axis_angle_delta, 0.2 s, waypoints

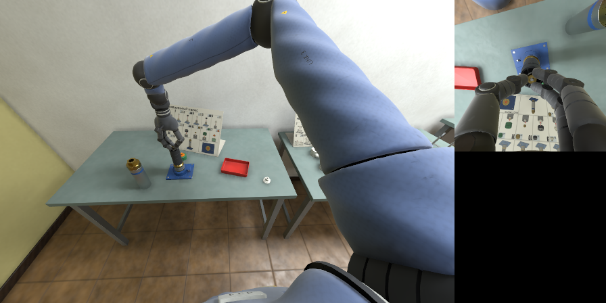R 806 73 208, 0 -1 -100, 49 87 -1, 5, tips 0 -15 176, 15 13 177, -15 12 178. Base. Head -16 41. Camera 139 -26 707, 72 -21 -66, -28 -96 0

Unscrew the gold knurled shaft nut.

position: 0.1 0.0 0.0; rotation: 0.00 0.01 1.00 25.6; gripper: 0.0; thumb: 0.0 0.8 -0.3; index: 0.0 -0.6 -0.2; middle: 0.0 -0.6 -0.2
base: 0.0 0.0 0.0
head: 0.2 0.0
